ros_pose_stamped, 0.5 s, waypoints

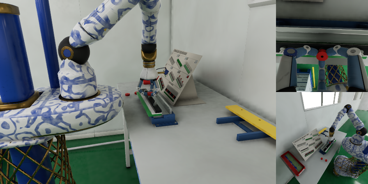R 381 168 78, 0 1 -100, -48 -88 -1, 23, tips 0 -20 131, 18 10 131, -16 8 131. Base. Camera 165 -772 406, 16 94 -30, 98 -18 -4
pose: {position: {x: 0.3810, y: 0.1676, z: 0.0781}, orientation: {x: -0.969, y: 0.248, z: 0.002, w: 0.004}}
gripper: {position: 0.0231}
thumb: {thumb_x: 0.0000, thumb_y: -0.0204, thumb_z: 0.1312}
index: {index_x: 0.0181, index_y: 0.0098, index_z: 0.1309}
middle: {middle_x: -0.0156, middle_y: 0.0082, middle_z: 0.1312}
base: {forward: 0.0000, left: 0.0000, turn_left: 0.000}

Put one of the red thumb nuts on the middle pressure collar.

pose: {position: {x: 0.3812, y: 0.1678, z: 0.0731}, orientation: {x: -0.969, y: 0.248, z: 0.002, w: 0.004}}
gripper: {position: 0.0080}
thumb: {thumb_x: 0.0000, thumb_y: -0.0144, thumb_z: 0.1272}
index: {index_x: 0.0080, index_y: 0.0045, index_z: 0.1258}
middle: {middle_x: -0.0076, middle_y: 0.0062, middle_z: 0.1272}
base: {forward: 0.0000, left: -0.0001, turn_left: 0.000}
